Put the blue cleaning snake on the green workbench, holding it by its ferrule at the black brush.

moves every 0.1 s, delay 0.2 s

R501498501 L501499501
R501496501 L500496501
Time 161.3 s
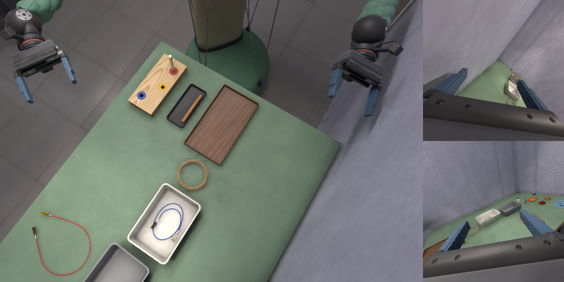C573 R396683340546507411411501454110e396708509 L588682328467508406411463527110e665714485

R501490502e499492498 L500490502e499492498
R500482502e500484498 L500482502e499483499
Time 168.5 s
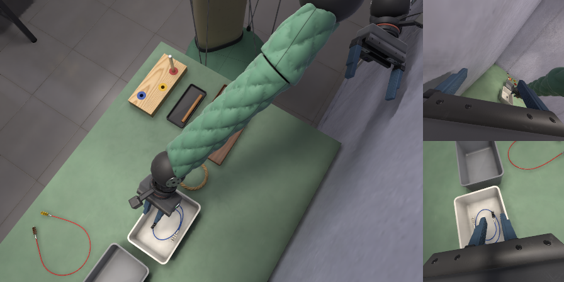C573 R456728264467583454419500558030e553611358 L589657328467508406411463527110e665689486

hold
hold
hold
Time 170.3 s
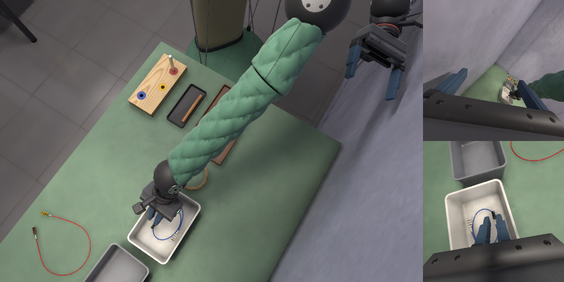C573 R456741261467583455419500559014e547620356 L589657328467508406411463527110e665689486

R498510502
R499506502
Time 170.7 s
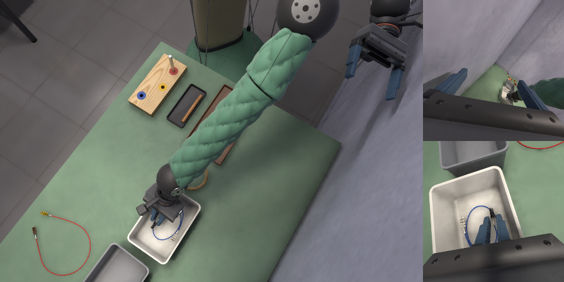C573 R456748261467583455419500559014e545624356 L589657328467508406411463527110e665689486

R499500502500500500486
hold
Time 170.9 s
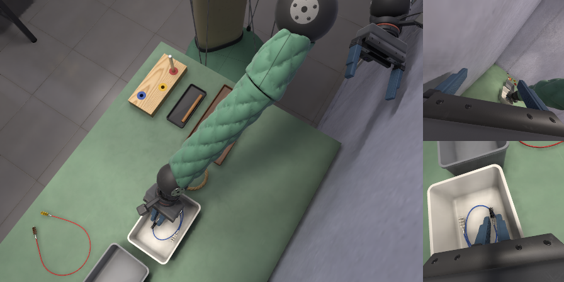C573 R456748261467583455419500559014e545624356 L589657328467508406411463527110e665689486

hold
hold
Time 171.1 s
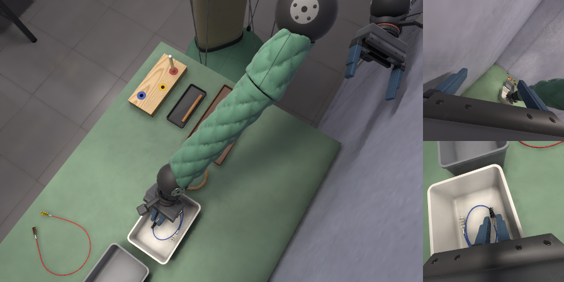C573 R456748261467583455419500559014e545624356 L589657328467508406411463527110e665689486

hold
hold
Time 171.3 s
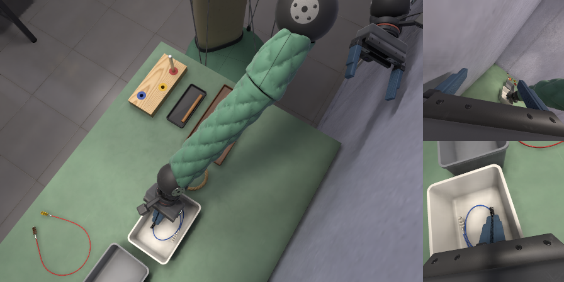C573 R456748261467583455419500559002e545624357 L589657328467508406411463527110e665689486

R499495501
R499488501
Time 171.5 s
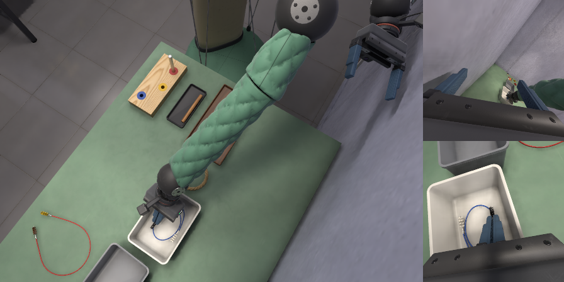C573 R456748261467583455419500559002e545624357 L589657328467508406411463527110e665689486

R498477501
R498466502
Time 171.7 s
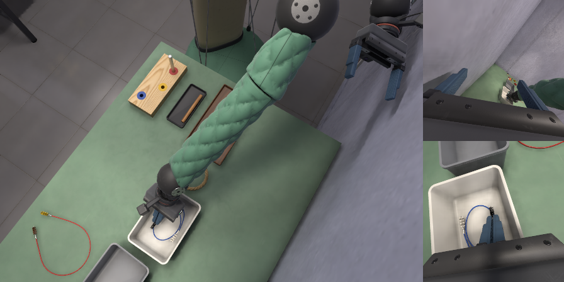C573 R456746261467583455419500559002e546622356 L589657328467508406411463527110e665689486

R498459502500500500500
R499454501499499500500e510475499
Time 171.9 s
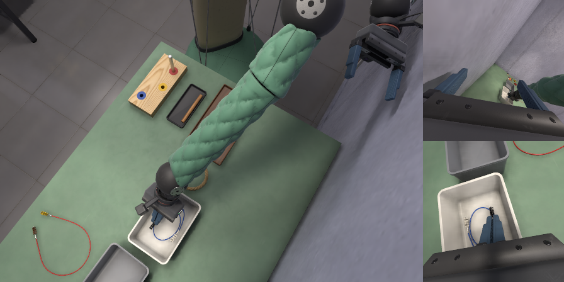C573 R456739261467583454419500559002e548618356 L589657328467508406411463527110e665689486

R500450499498498501500
R500448499497497502500e511471501
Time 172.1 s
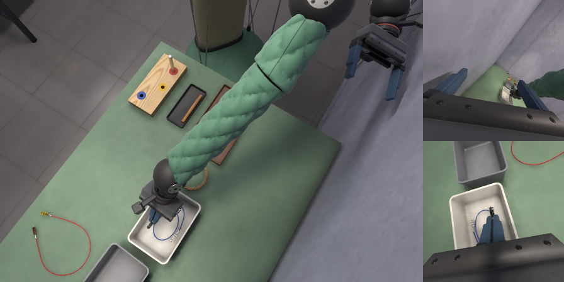C573 R457729260467582453418500558002e551612357 L589657328467508406411463527110e665689486

R501446497496497503500e509465499
R500445497495497503500e507461498
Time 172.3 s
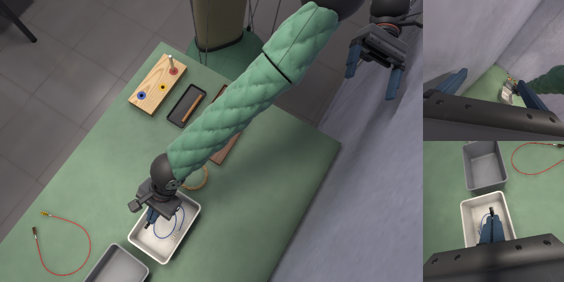C573 R457718260467581451417501556002e555607358 L589657328467508406411463527110e665689486

R501446496495496502500e501454494
R501446496495496502500e499451494
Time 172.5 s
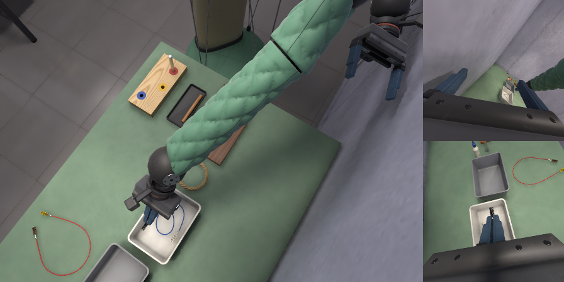C573 R457707259467578447416501554002e558599359 L589657328467508406411463527110e665689486

R500445497495496503500e499450495
R501445497496496503500e497447497
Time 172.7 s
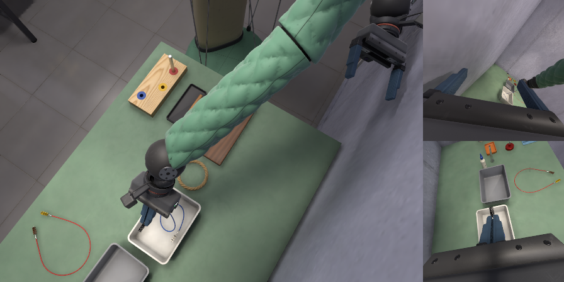C573 R458695258467575443414501551002e559588359 L589657328467508406411463527110e665688486

R501446496496496503500e493443497
R501446496495496502500e489444497
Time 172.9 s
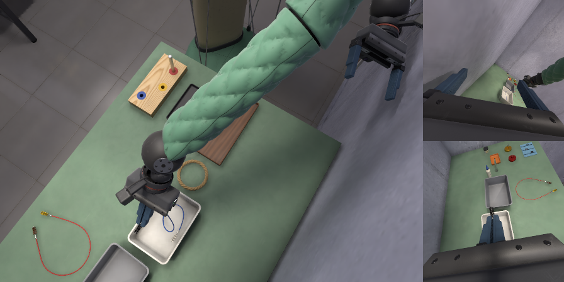C573 R459683257467573440413501549002e560577359 L589657328467508406411463527110e665689486

R501447497495496502500e491448501
R501444496496497502500e490447503
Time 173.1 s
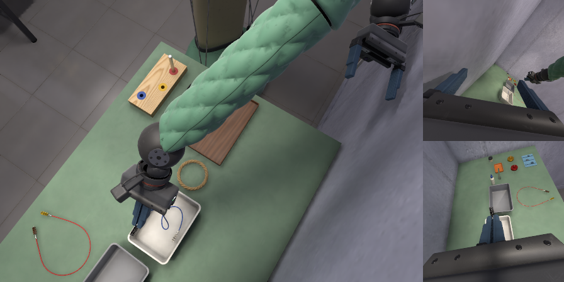C573 R459672256468570436411501546002e559565359 L589657328467508406411463527110e665689486

R501445496496497503500e485445503
R501447497495496502500e486450505
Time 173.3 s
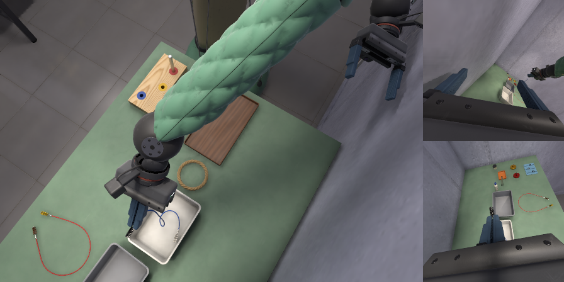C573 R460660255468567433410501544002e558554361 L589657328467508406411463527110e665689486

R501453497496496502500e487459505
R501461498497497502500e490469505
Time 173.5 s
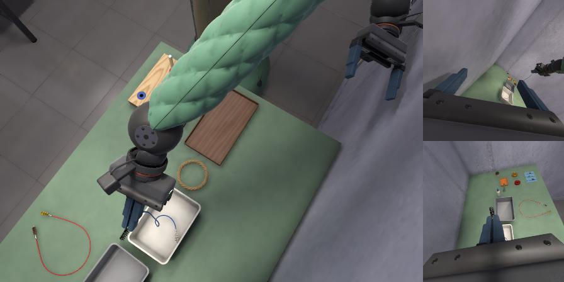C573 R460649254469564430409500541002e556542363 L589657328467508406411463527110e665689486

R500473498498498501500e491480502
R499483499498499500500e492489499
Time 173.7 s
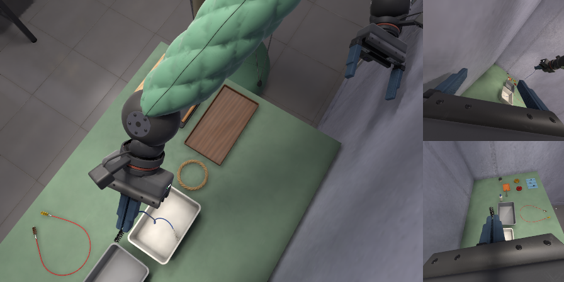C573 R461640254469562427408500539002e554534365 L589657328467508406411463527110e665689486

Re494495498
R498497501
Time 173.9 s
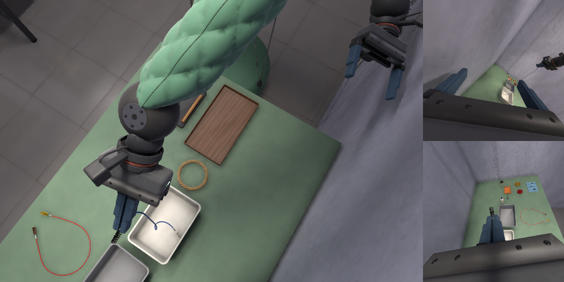C573 R461636253470560426408500538002e553531366 L589657328467508406411463527110e665689486

hold
hold
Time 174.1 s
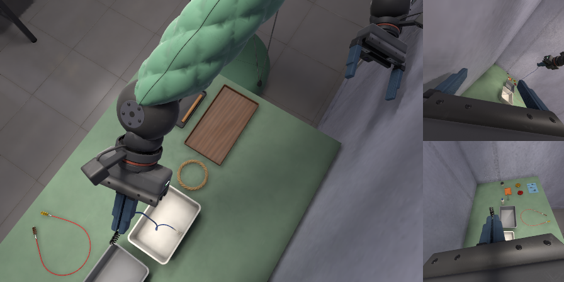C573 R461636253470560426408500538002e552530366 L589657328467508406411463527110e665689485

hold
hold
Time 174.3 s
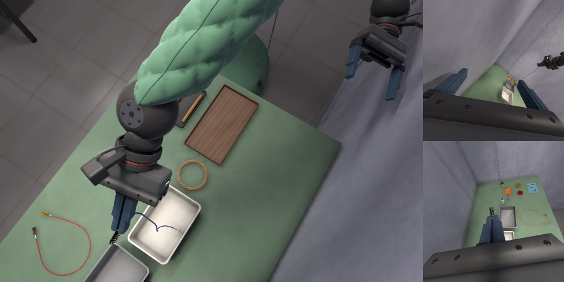C573 R461636253470560426408500538002e553530366 L589657328467508406411463527110e665689485

Re493499494
Re486491493
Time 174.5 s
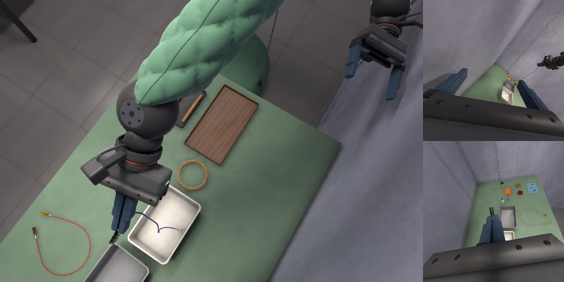C573 R461636253470560426408500538002e553530366 L589657328467508406411463527110e665689486

R498499500500500500500e481486493
Re479485493
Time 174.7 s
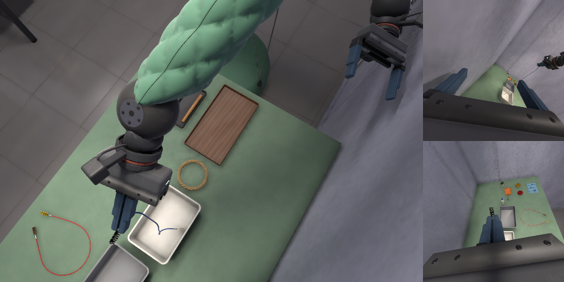C573 R461636253470560426408500538002e550527366 L589657328467508406411463527110e665689486

Re479485493
R499494502
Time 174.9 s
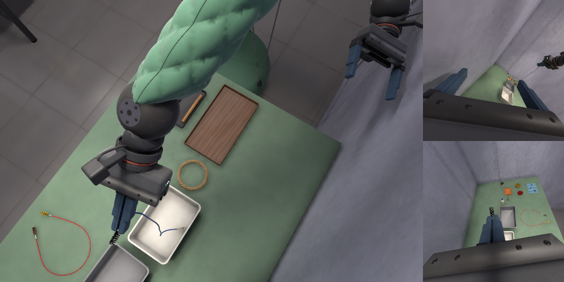C573 R461636253469560426408500538002e547523365 L589657328467508406411463527110e665689485

R498487503501500499500
R498475506
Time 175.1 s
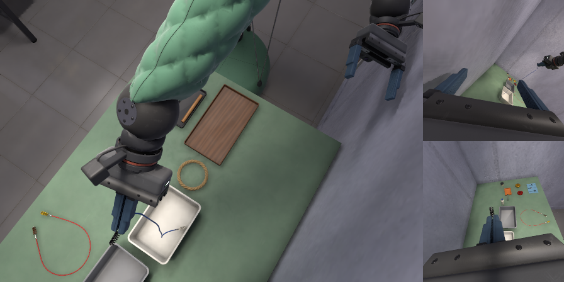C573 R461635253470560426408500538002e544520365 L589657328467508406411463527110e665689486

R497464509501500500500
R495459513
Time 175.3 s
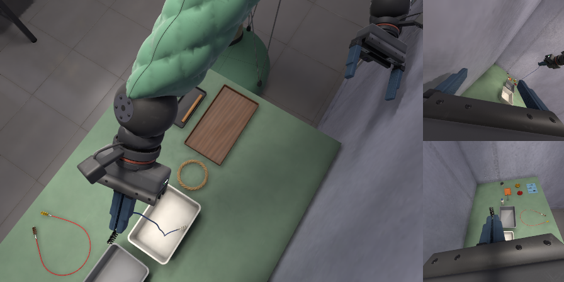C573 R461631254470561427408500538002e542514367 L589657328467508406411463527110e665689486

R494459517
R493468521501500499500
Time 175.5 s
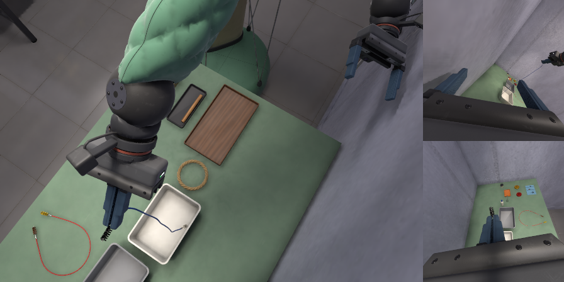C573 R460622256470561427408500538002e539506372 L589657328467508406411463527110e665689486

R491479525
R490490528
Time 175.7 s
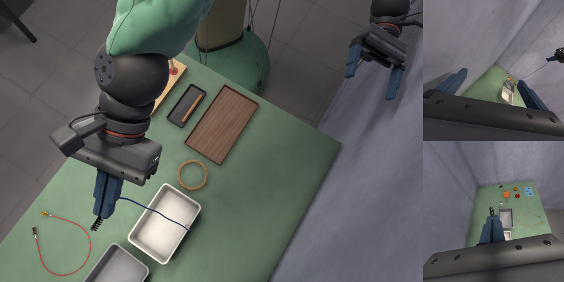C573 R459615261470561427408500538002e536498377 L589657328467508406411463527110e665689486

R490497531501501500500
R489499537
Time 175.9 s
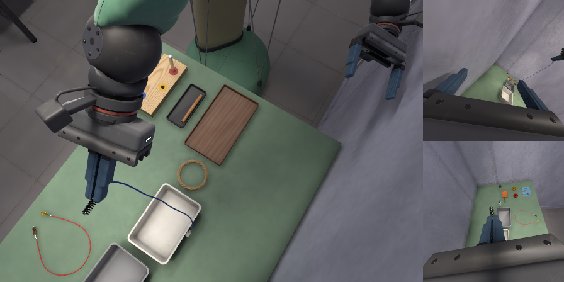C573 R458612267470562427408500538002e536495380 L589657328467508406411463527110e665689485

R487499541e495488508
R486499546501500499500e484481509
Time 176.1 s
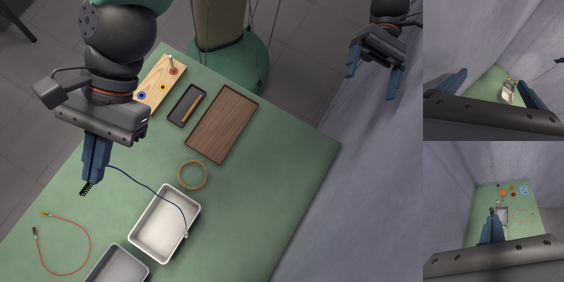C573 R456612274469562428408500539002e537493383 L589657328467508406411463527110e665689485

R484499548e485482510
R484500550e483482510
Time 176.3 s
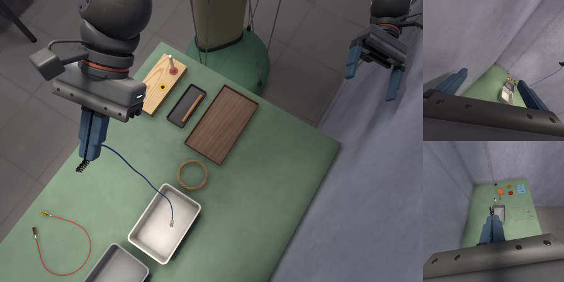C573 R453612283470563428408500539002e534488386 L589657328467508406411463527110e665689485

R486500546e486485508
R487500542e493490506
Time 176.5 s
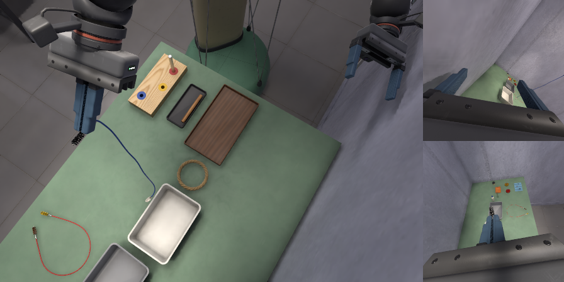C573 R450612294470563428408500539002e531484389 L589657328467508406411463527110e665689486

R489502537501500500500
R490507533
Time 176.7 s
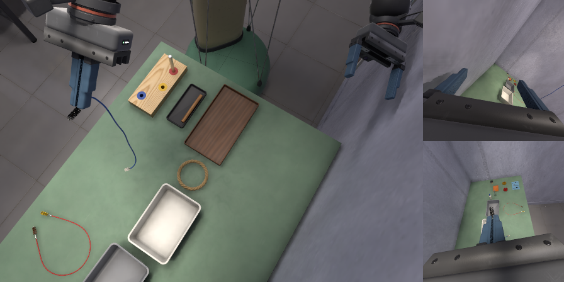C573 R448612303470563428408500539002e529480392 L589657328467508406411463527110e665689485

R491513530501501500500
R491523526501501499500
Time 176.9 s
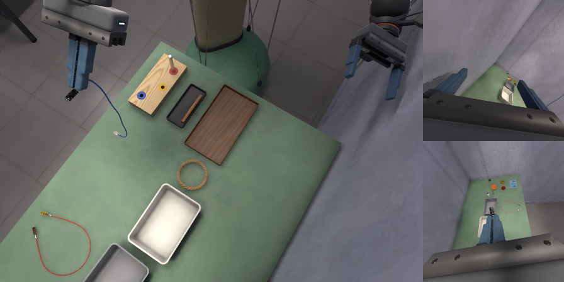C573 R446613311470564429408500539002e528480392 L589657328467508406411463527110e665689485

R491533522e512532468
R490541514e515545458
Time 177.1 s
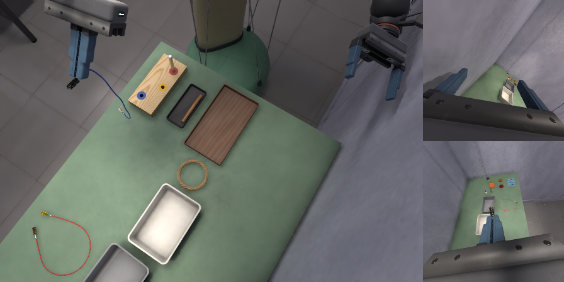C573 R445618316470564430408500539002e529482389 L589657328467508406411463527110e665689485

R490545508e510549455
R489546500e501548454
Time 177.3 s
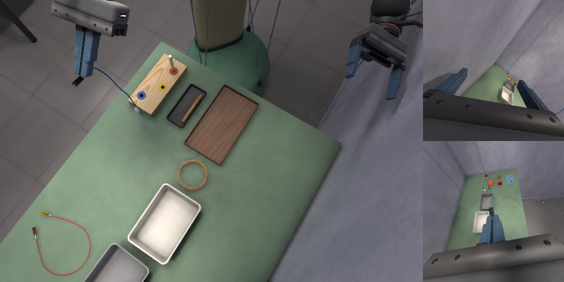C573 R443627320470564430408500539002e531491380 L589657328467508406411463527110e665689485

R487546493e496549455
R484546486e492550456
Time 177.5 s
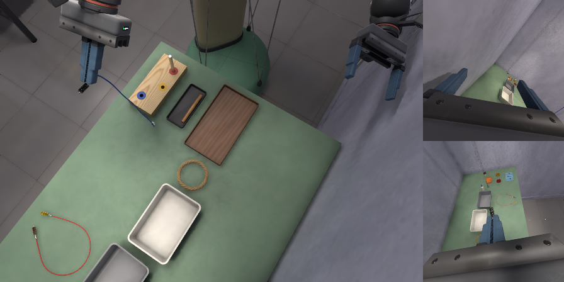C573 R441637320470564430408500540002e531501371 L589657328467509406411463527110e665689485

R481547482e487551458
R481546480
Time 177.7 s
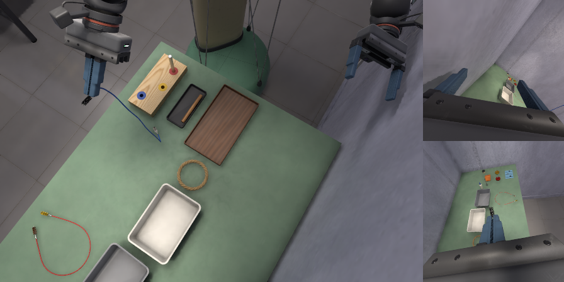C573 R438647316470564430408500539002e529511361 L589657328467509406411463527110e665689485

R480547479
R481545478e502562472
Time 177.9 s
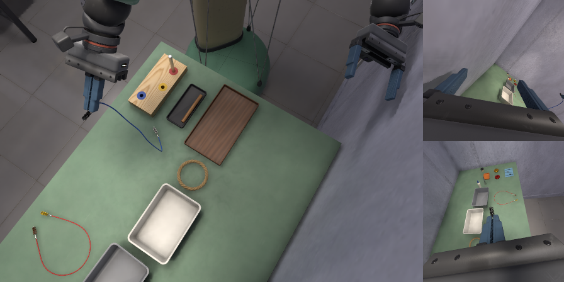C573 R434657312470565430408500539002e525521353 L589657328467508406411463527110e665689486

R481545478e507567476
R483546478e512572481
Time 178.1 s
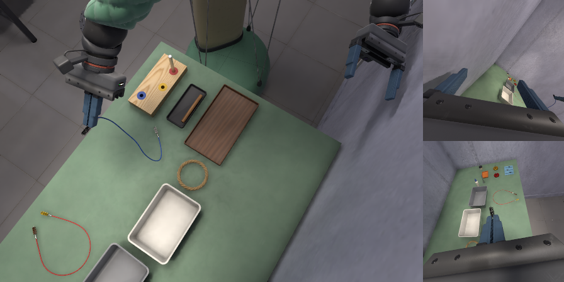C573 R430667307470565430408500539002e524533347 L589657328467509406411463527110e665689486

R483546479e513575486
R483545479e511573490
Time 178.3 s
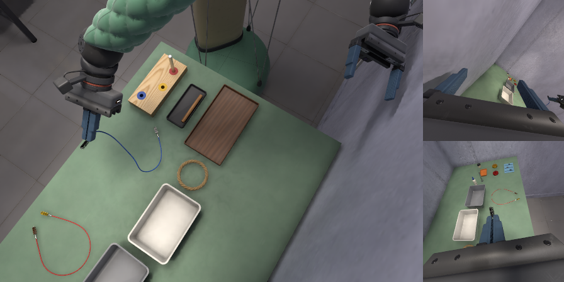C573 R426678302470565430408500540002e525547342 L589657328467509406411463527110e665689485

R482544479e506570493
R481545478e502568495
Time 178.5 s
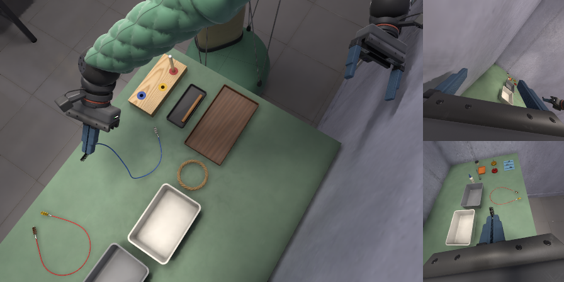C573 R422688297470565430408500539002e527563340 L589657328467509406411463527110e665689485

R482546478e500567498
R482545478e498565501
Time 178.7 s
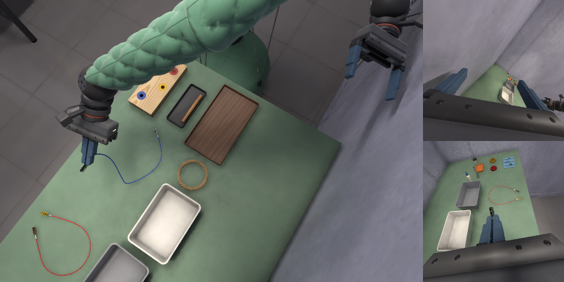C573 R418698293470565430408500539002e526577338 L589657328467509406411463527110e665689485

R483545479e489558500
R483545478500500500500e490560504
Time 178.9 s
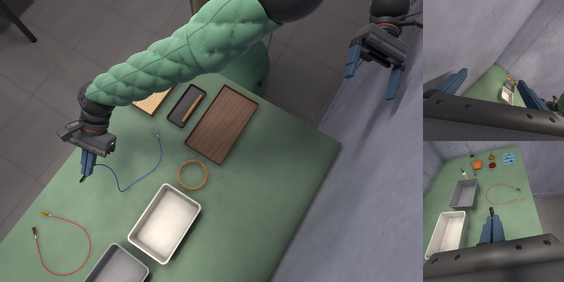C573 R414708288470565430408500539002e525591338 L589657328467509406411463527110e665689486

R482546478e485558504
R483546479501500500500e478548502
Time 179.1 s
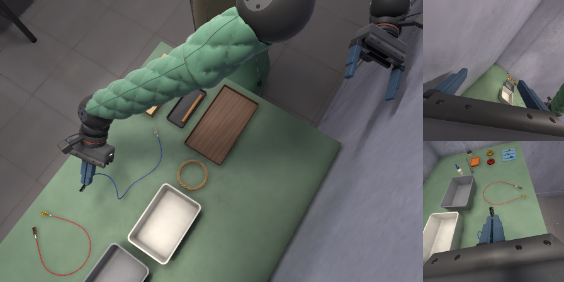C573 R410718283470565430408500539002e523602338 L589657328467509406411463527110e665689486

R483545479e472540500
R486540482501500499500e480543506
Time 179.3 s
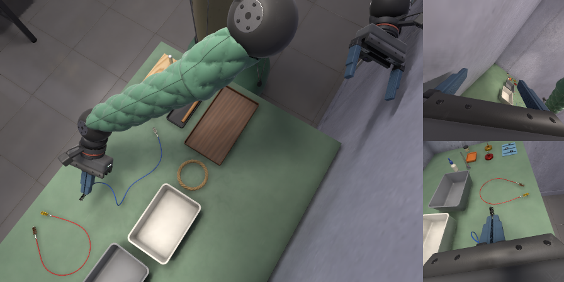C573 R407728278470565430408500539002e518613339 L589657328467509406411463527110e665689486

R489536486501500499500e485544510
R493526491501500500500e488532508
